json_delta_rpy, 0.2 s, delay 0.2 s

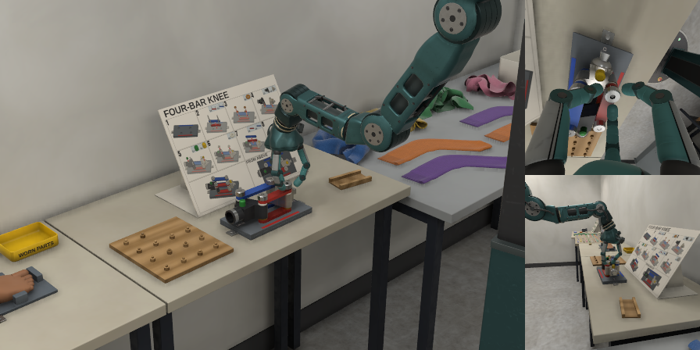R 559 -60 99, -11 4 -99, -93 36 12, 34, tips 0 -26 153, 22 13 153, -22 13 152. Base. Camera -598 1562 1052, 55 -72 -42, -80 -60 -1

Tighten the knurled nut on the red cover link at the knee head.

{"arm": {"position": {"x": -0.1, "y": -0.3, "z": -0.2}, "rotation": {"roll": -0.1, "pitch": 0.0, "yaw": -0.3}, "grip": 0.19, "thumb": {"thumb_x": 0.0, "thumb_y": 3.5, "thumb_z": 0.5}, "index": {"index_x": -3.7, "index_y": -2.8, "index_z": 0.0}, "middle": {"middle_x": 3.3, "middle_y": -1.1, "middle_z": 1.0}}}
